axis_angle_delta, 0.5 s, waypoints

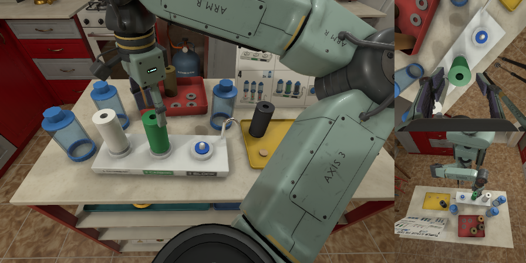R 521 187 192, 0 0 -100, -65 -76 -1, 68. Base. Head 13 48. Camera 233 17 473, 65 15 -74, 22 -98 0

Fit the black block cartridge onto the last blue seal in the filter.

position: 7.3 -12.3 1.3; rotation: -0.94 0.33 -0.09 0.2
head: -0.2 -0.1
